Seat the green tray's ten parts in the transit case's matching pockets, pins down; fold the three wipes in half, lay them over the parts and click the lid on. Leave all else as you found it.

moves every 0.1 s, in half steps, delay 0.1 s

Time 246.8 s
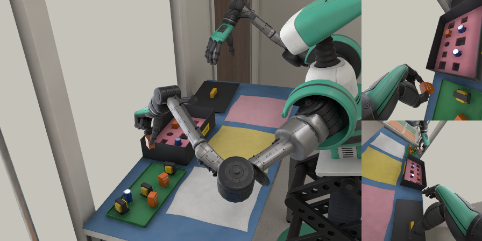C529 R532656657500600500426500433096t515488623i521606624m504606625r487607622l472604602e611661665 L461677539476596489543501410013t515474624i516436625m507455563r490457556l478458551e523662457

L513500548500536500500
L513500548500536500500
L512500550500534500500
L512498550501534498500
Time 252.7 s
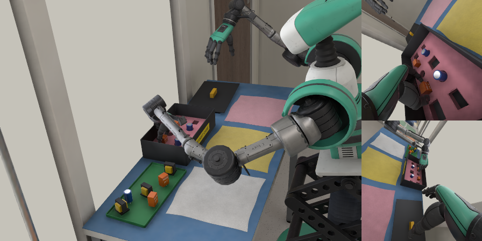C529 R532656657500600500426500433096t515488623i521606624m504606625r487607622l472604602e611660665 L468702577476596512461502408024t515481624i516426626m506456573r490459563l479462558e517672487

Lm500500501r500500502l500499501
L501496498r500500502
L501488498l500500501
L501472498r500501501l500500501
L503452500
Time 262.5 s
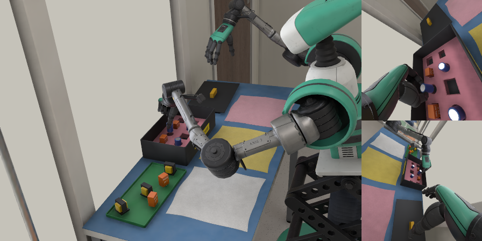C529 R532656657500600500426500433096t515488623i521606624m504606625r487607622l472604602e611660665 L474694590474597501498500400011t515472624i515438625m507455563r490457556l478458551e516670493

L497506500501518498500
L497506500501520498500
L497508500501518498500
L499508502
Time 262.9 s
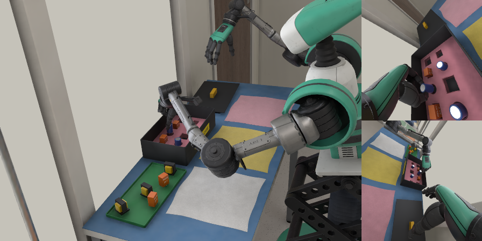C529 R532656657500600500426500433096t515488623i521606624m504606625r487607622l472604602e611660665 L474696590475597504487501401011t515472624i515438625m507455563r490457556l478458551e516670493

L500510500500504500500
L502510501
L500512500
L500512500
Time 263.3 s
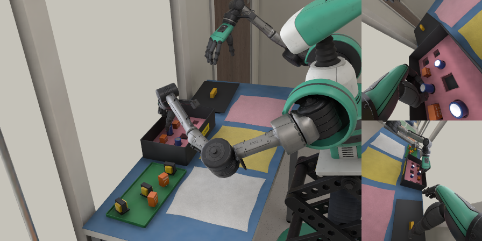C529 R532656657500600500426500433096t515488623i521606624m504606625r487607622l472604602e611660665 L473697590475597505482501402011t515472624i515438625m507455563r490457556l478458551e517671494

L501512498
L501510498
L500510500
L500510500
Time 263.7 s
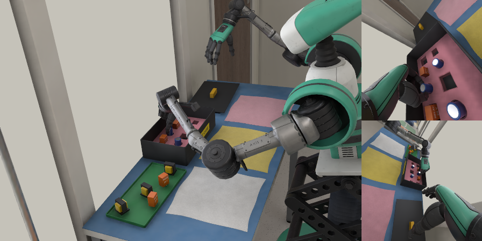C529 R532656657500600500426500433096t515488623i521606624m504606625r487607622l472604602e611660665 L473700590475597505482501402011t515472624i515438625m507455563r490457556l478458551e517672493

L500512500
L500510500
L500498500t502486496
L500498500
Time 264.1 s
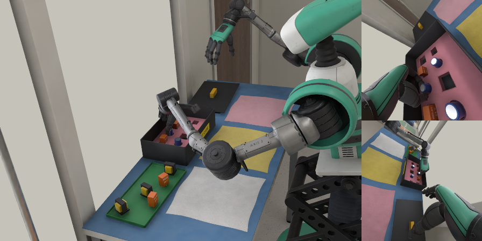C529 R532656657500600500426500433096t515488623i521606624m504606625r487607622l472604602e611660665 L473702590475597506482501402010t515472624i515438625m507455563r490457556l478458551e517673493

hold
hold
hold
hold
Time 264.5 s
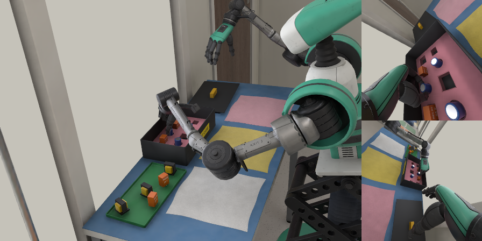C529 R532656657500600500426500433096t515488623i521606624m504606625r487607622l472604602e611660665 L473701590475597505482501402010t515472624i515438625m507455563r490457556l478458551e517673494

Lt502489497i502510497
Lt501496499i501504499
Lt500501500i500499500
hold
Lt500502500i500498500
Lt500502500i500498500
Lt500505500i500494500m500500501r500500501l500500501
Lt500506500i500492500m500501505r500500503
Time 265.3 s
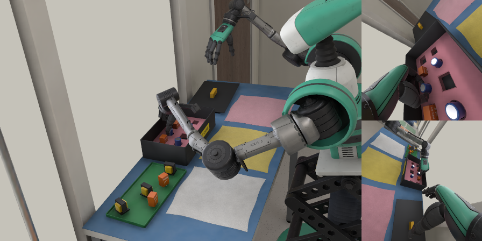C529 R532656657500600500426500433096t515488623i521606624m504606625r487607622l472604602e611660665 L473701590475597505482501402015t515475624i515435626m507455563r490457556l478458551e517673494

Lt500503500m500502507r500501503l501502505
Lm500502508r500502507l500501503
Lm500500506r500501504l501503504
Lr500500504l501502503
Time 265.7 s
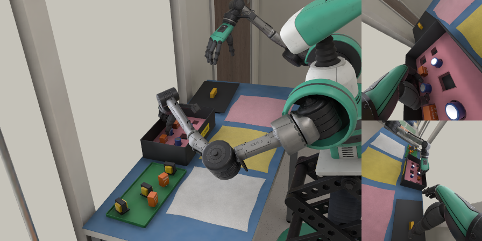C529 R532656657500600500426500433096t515488623i521606624m504606625r487607622l472604602e611660665 L473701590475597505482501402022t515479624i515428626m507457571r490459562l478460555e517673494

Lm500499502r500500502l501501503
Lr500501503
Lr500500502
Lt500502501i500498500r500500501l500500501
L501492498r500500501
L501482498t500501500
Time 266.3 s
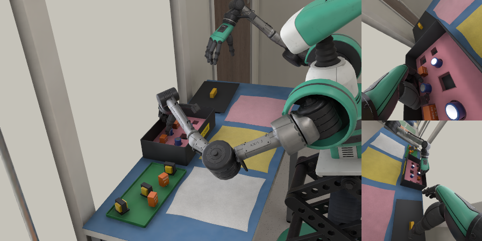C529 R532656657500600500426500433096t515488623i521606624m504606625r487607622l472604602e611660665 L473701590475597505482501402023t515479624i516427626m507456574r490459566l479461559e517673494

L501462498
L501446498
L503434492500500497500
L504434482500502497500
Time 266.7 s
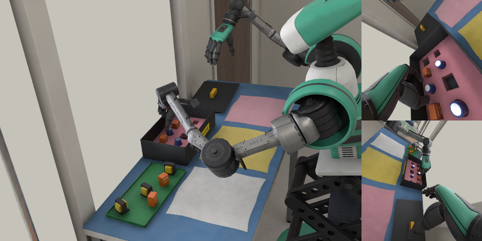C529 R532656657500600500426500433096t515488623i521606624m504606625r487607622l472604602e611660665 L473695590475597505482501402024t515480624i515426626m507456574r490460566l479462559e516670494

L502448456499504494500
L499466430502508491500
L497482406503510487500
L497490396505512484500
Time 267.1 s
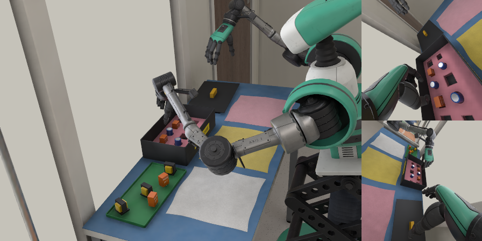C529 R532656657500600500426500433096t515488623i521606624m504606625r487607622l472604602e611660665 L474684582479597506479502402024t515480624i515425626m507456574r490460566l479462559e515667489

L496494391504512482500
L498496389502512484500
L499498390502512484500
L500500393502512484500e518492441
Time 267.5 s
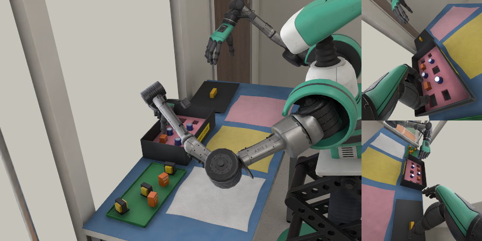C529 R532656657500600500426500433096t515488623i521606624m504606625r487607622l472604602e611660665 L474682560489599511472508404024t515480624i515425626m507456574r490460566l479462559e518668475

L500506399502512484500
L505514410502510484500
L507526429501508486500
L506536447500506490500
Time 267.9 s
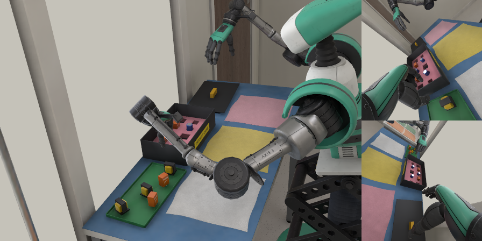C529 R532656657500600500426500433096t515488623i521606624m504606625r487607622l472604602e612660665 L474683540500599514466513407024t515480624i515425626m507456574r490460566l479462559e522667464

L505542468499504494500
L502544484500502497500
L501534496
L500522500
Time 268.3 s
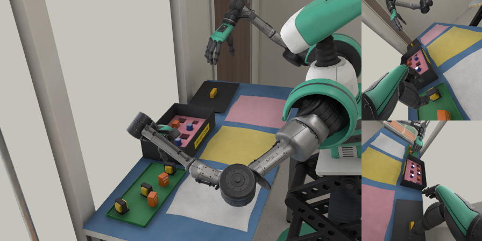C529 R532656657500600500426500433096t515488623i521606624m504606625r487607622l472604602e612660665 L475691532506599514463515408024t515480624i515425626m507456574r490460566l479462559e525670459

hold
hold
hold
L500504500
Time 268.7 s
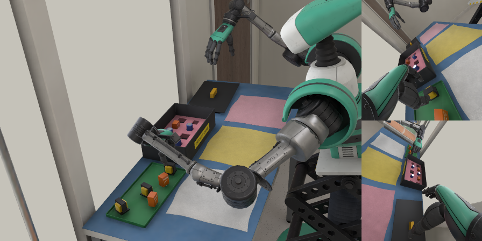C529 R532656657500600500426500433096t515488623i521606624m504606625r487607622l472604602e612660665 L475694532506599514463515408024t515480624i515425626m507456574r490460566l479462559e526671459

L500510500
L501520498
L501528498500502500500
L500534500
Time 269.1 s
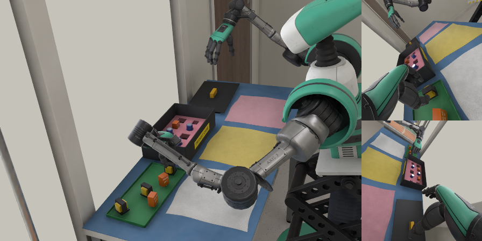C529 R532656657500600500426500433096t515488623i521606624m504606625r487607622l472604602e612660665 L476697532506599514463515408024t515480624i515425626m507456574r490460566l479462559e526671459

L500534500
L500524500
L501514498
hold
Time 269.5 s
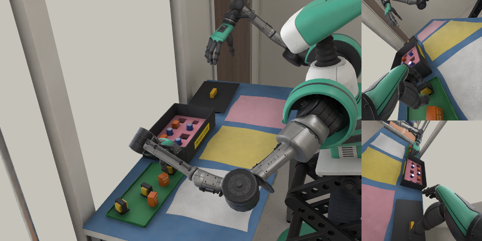C529 R532656657500600500426500433096t515488623i521606624m504606625r487607622l472604602e612660665 L475703532506599514463515409024t515480624i515425626m507456574r490460566l479462559e527674459

L500502500
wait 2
Lt500497500i500503500
Lt500495500i500506500
hold
